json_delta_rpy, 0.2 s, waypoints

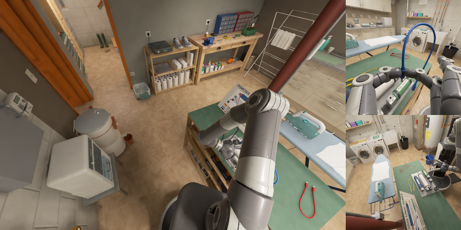R 422 -148 251, -12 -97 -22, -99 12 0, 5, tips 0 -17 157, 30 95 177, 0 12 159, -30 94 177. Base. Camera 13 182 998, 61 21 -76, 33 -95 0

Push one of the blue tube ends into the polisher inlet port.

{"arm": {"grip": 0.00, "thumb": {"thumb_x": 0.0, "thumb_y": 14.2, "thumb_z": -8.2}, "index": {"index_x": 0.0, "index_y": 0.0, "index_z": -0.9}, "middle": {"middle_x": 0.0, "middle_y": -23.0, "middle_z": -14.6}}, "base": {"forward": -0.2, "left": 0.0, "turn_left": 0.0}}
